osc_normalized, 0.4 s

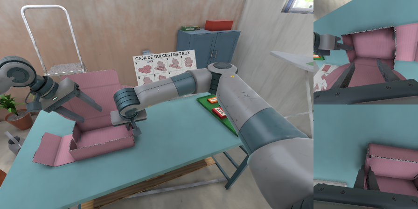R 595 -70 842, 45 -2 -89, 5 100 0, 9. L 629 82 945, 17 -46 -87, 6 89 -46, 80. Base. Head -21 37. Camera 133 -30 1318, 74 -28 -61, -35 -94 0

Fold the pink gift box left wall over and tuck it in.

[-0.001, 0.002, 0.001, 0.000, 0.000, 0.000, 0.93, -0.076, 0.624, 0.048, 0.173, -0.266, 0.116, -0.50, 0.000, 0.000, 0.000, 0.000, 0.000]
